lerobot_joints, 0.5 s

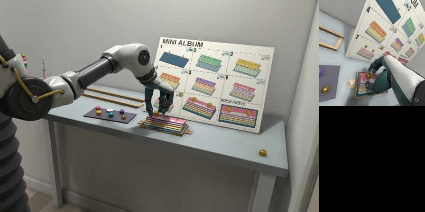R joints 12 12 94 5 -70 11, 511 -324 47, -1 -1 -100, 98 -18 -1, 32, tips 15 23 124, 24 70 125, 6 70 125, -10 41 66, -21 39 59. Torso joints 416. Base. Camera -158 -829 390, 75 56 -36, 61 -79 4
{"j1.pos": 12.5, "j2.pos": 12.3, "j3.pos": 94.3, "j4.pos": 4.7, "j5.pos": -70.4, "j6.pos": 11.1, "grip.pos": 33, "thumb_x.pos": 15.1, "thumb_y.pos": 23.2, "thumb_z.pos": 124.3, "index_x.pos": 24.1, "index_y.pos": 70.1, "index_z.pos": 125.5, "middle_x.pos": 5.8, "middle_y.pos": 70.2, "middle_z.pos": 124.9, "ring_x.pos": -9.8, "ring_y.pos": 40.9, "ring_z.pos": 65.6, "little_x.pos": -21.5, "little_y.pos": 39.5, "little_z.pos": 59.2, "t1.pos": 416.4, "forward.pos": 0.0, "left.pos": 0.0, "turn_left.pos": 0.0}

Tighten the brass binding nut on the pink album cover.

{"j1.pos": 23.4, "j2.pos": 25.1, "j3.pos": 80.7, "j4.pos": 53.3, "j5.pos": -82.8, "j6.pos": -53.9, "grip.pos": 33, "thumb_x.pos": 15.2, "thumb_y.pos": 23.3, "thumb_z.pos": 124.3, "index_x.pos": 24.1, "index_y.pos": 70.6, "index_z.pos": 125.5, "middle_x.pos": 5.8, "middle_y.pos": 69.7, "middle_z.pos": 124.9, "ring_x.pos": -9.8, "ring_y.pos": 40.0, "ring_z.pos": 65.9, "little_x.pos": -21.2, "little_y.pos": 39.5, "little_z.pos": 58.9, "t1.pos": 416.4, "forward.pos": -0.1, "left.pos": 0.1, "turn_left.pos": 0.0}
